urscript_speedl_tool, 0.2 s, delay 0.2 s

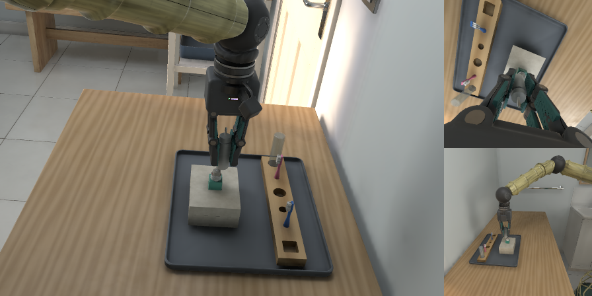R 49 451 644, 0 100 0, -99 0 -10, 21. Base. Camera 582, 6 57 82, 99 -10 0

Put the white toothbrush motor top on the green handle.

speedl(in_tool([0.003, 0.003, 0.000, 0.00, 0.00, 0.00]), a=5)
rq_move(255)
set_base([0.000, 0.000, 0.00])
